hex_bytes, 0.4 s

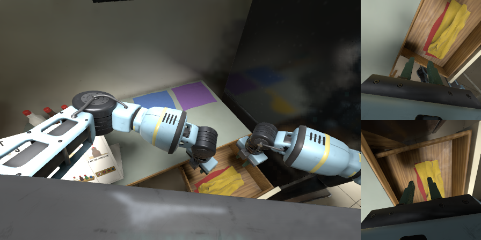R 286 589 250, 0 100 1, 40 1 -91, 34. L 76 545 205, 3 100 3, 63 1 -77, 34. Base. Head 5 50. Camera 1406, 0 77 64, 100 0 0

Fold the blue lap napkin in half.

7B56976E6800800800B1A89955C7978C1904510B0E800800800800800
